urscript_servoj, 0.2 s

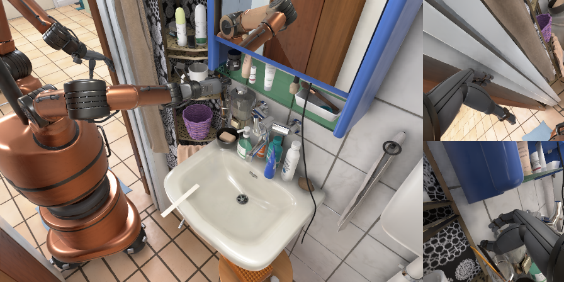R joints -96 -41 -115 112 -11 -39 24, 563 -455 1128, 91 31 -26, 37 -91 20, 30, tips 13 18 104, 18 61 105, 5 61 105, -8 34 52. L joints -52 13 1 141 -72 43 109, 296 -24 1075, 0 0 -100, -100 0 0, 81, tips 13 10 103, 18 -89 104, 3 -89 105, -11 -90 102. Torso joints 147. Camera -77 -1059 1680, 49 51 -71, 71 -70 0
servoj([-1.6768, -0.7153, -2.0070, 1.9563, -0.1906, -0.6806, 0.4197]) # right
rq_move(161) # right
set_thumb([0.013, 0.018, 0.104]) # right
set_index([0.018, 0.061, 0.105]) # right
set_middle([0.005, 0.061, 0.105]) # right
set_ring([-0.008, 0.034, 0.052]) # right
servoj([-0.9153, 0.2198, 0.0222, 2.4564, -1.2528, 0.7537, 1.8978]) # left
rq_move(0) # left
set_thumb([0.013, 0.010, 0.103]) # left
set_index([0.018, -0.089, 0.104]) # left
set_middle([0.003, -0.089, 0.105]) # left
set_ring([-0.011, -0.090, 0.102]) # left
set_torso([0.147])

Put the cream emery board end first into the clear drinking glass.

servoj([-1.4865, -0.9259, -1.8328, 1.9975, -0.4643, -0.7301, 0.5927]) # right
rq_move(160) # right
set_index([0.020, 0.060, 0.105]) # right
set_ring([-0.008, 0.034, 0.055]) # right
servoj([-0.9151, 0.2188, 0.0221, 2.4570, -1.2531, 0.7538, 1.8977]) # left
